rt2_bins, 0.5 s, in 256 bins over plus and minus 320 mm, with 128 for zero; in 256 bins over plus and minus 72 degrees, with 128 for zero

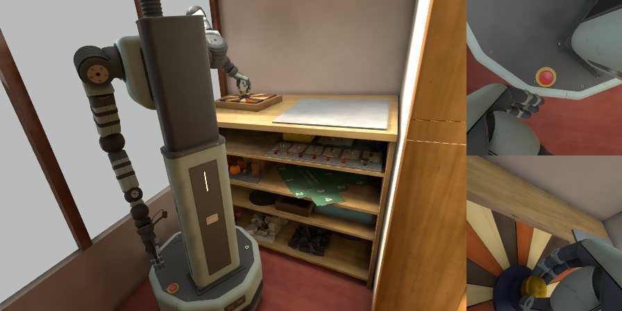R 384 -548 881, -1 -1 -100, -40 -92 1, 21, tips 13 22 104, 20 55 105, 5 56 106, -8 36 47. L -78 202 419, -92 0 -39, -39 -1 92, 81, tips 13 10 103, 18 -89 104, 3 -90 105, -11 -90 102. Base. Camera -875 279 1144, 80 -45 -40, -53 -84 -10

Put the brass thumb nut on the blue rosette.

0 128 128 128 127 127 33 234 128 128 128 128 128 128 128 128 128 128 128 128 128 128 128 128 128 128 0 128 128 128 128 128 128 128 128 128 128 128 128 128 128 128
